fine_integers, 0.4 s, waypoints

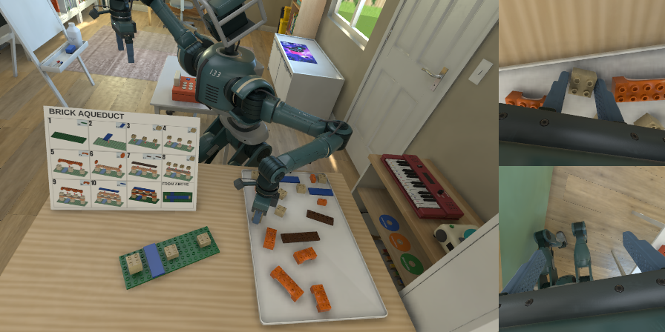R 359 -211 1074, 0 0 -100, 0 -100 0, 110. L 203 527 823, 0 -1 -100, -77 -64 0, 37. Base. Camera 645 894 1526, -52 -54 -66, -80 57 17
35916,-21109,107433,-31416,5,1,11000,20276,52674,82290,28399,-13309,28,3706,0,0,0

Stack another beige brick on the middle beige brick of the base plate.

35914,-21109,107429,-31416,4,2,11000,20268,52691,83221,28402,-13311,30,0,-13,0,2
